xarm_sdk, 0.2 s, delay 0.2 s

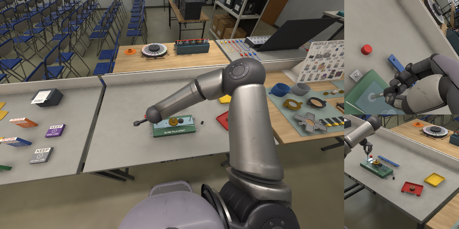R 476 31 918, 0 0 -100, 100 0 0, 8, tips 13 27 104, 20 48 105, 5 48 105, -9 36 47. Base. Head -8 55. Camera 122 -11 1450, 57 -8 -82, -14 -99 0
arm.set_servo_cartesian([475.6, 31.0, 917.6, -180.0, 0.2, 89.9])
arm.set_gripper_position(88)
arm.move_thumb(12.6, 27.3, 104.3)
arm.move_index(19.8, 48.4, 105.3)
arm.move_middle(4.7, 48.2, 105.0)
arm.move_ring(-8.6, 36.0, 47.1)
base.move(0.0, 0.0, 0.0)
head.move(-7.9, 55.0)

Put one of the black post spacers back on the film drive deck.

arm.set_servo_cartesian([475.5, 31.6, 912.9, -180.0, 0.2, 89.9])
arm.set_gripper_position(0)
arm.move_thumb(13.2, 34.6, 102.4)
arm.move_index(19.1, 45.7, 104.8)
arm.move_middle(5.5, 44.8, 103.9)
arm.move_ring(-8.7, 35.9, 47.3)
head.move(-7.8, 54.9)
